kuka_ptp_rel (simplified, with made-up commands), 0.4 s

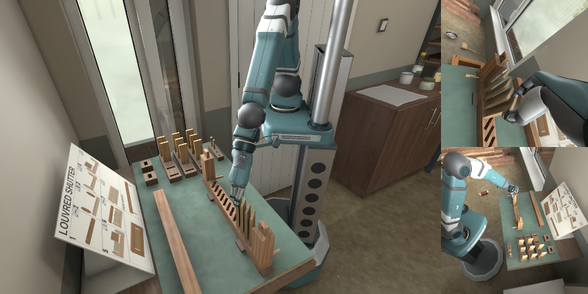R joints -74 26 115 1 -9, 206 528 165, 10 -1 -100, 16 99 1, 18, tips 16 24 125, 16 70 125, 6 45 63. Torso joints 653. Base. Camera 146 1014 649, 18 -83 -53, -98 -18 -5

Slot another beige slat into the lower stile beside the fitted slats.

PTP_REL {A1 -0.03, A2 0.33, A3 0.03, A4 -0.34, A5 0.03}
GRIP(15.8)
SET_thumb({thumb_x -1.0, thumb_y -8.6, thumb_z 1.5})
SET_index({index_x -1.0, index_y 8.2, index_z 1.6})
